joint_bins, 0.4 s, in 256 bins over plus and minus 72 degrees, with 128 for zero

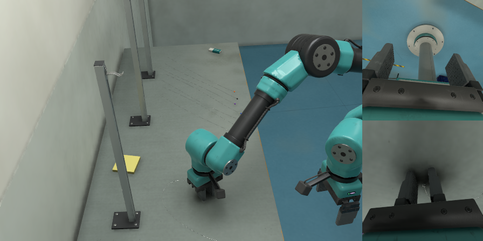R joints -11 68 67 -25 51 -85, 778 -107 13, 0 0 -100, 92 40 0, 22. L joints -19 30 124 -32 37 47, 512 138 181, 0 0 -100, 0 -100 0, 94. Camera 930 704 942, -9 -78 -62, -98 16 -6

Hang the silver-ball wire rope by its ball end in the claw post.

128 128 128 128 128 128 1 128 128 128 128 128 128 255
